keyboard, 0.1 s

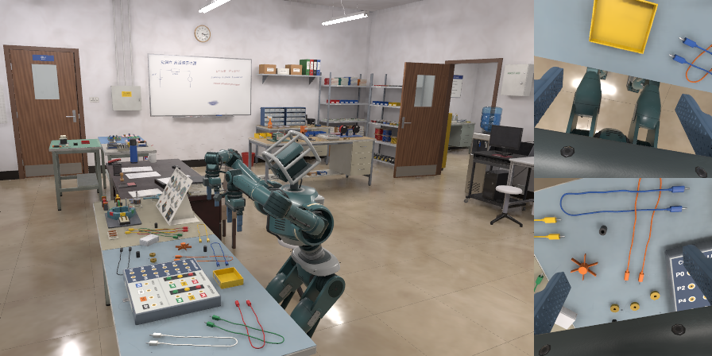R -249 561 1856, 0 100 0, 42 0 -91, 110. L -126 591 1614, 0 100 0, -42 0 91, 110. Base. Camera 846, 1 23 97, 100 -2 0

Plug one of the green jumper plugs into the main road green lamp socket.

R> a3 r1 w3 L> f2 s5 i1
